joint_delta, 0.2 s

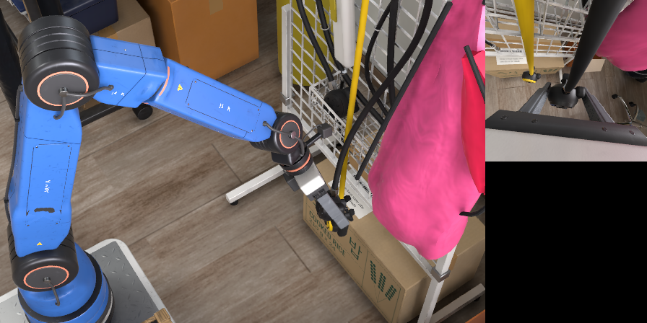R joints 107 12 125 -45 23 34, 7 -662 585, -39 -32 -86, -91 26 32, 78. Camera -707 -50 2130, 50 -27 -82, -53 -84 -5

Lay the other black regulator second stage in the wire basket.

R470470476520607524490
